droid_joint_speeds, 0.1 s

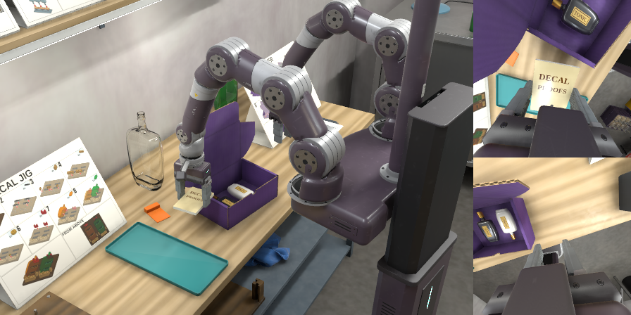R joints -6 11 53 85 -1 31 7, 419 -150 960, 0 0 -100, -1 -100 0, 41. L joints 7 34 30 94 -2 22 -79, 440 239 911, 0 1 -100, -96 -28 0, 74. Torso joints 779. Base. Camera -549 1127 1882, 57 -62 -53, -74 -67 -1

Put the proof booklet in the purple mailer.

[0.00, 0.00, 0.00, 0.00, 0.00, 0.00, 0.00, 0.56, -0.68, 0.02, -0.01, -0.04, -0.02, 0.03, 0.32, 0.32, 0.000, 0.000, 0.000, 0.00]
